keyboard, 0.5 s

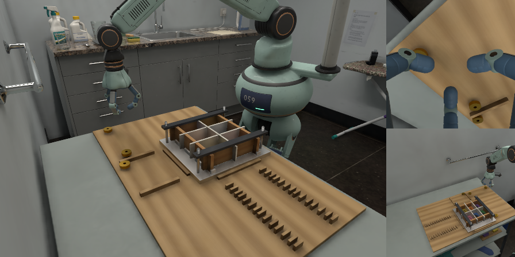R -257 356 823, 1 100 1, 82 -1 -58, 42, tips 0 -29 133, 25 14 133, -25 15 133. Base. Camera 446, 0 46 89, 100 1 0

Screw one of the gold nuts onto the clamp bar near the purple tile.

> a49 f41 s7 q6 x1
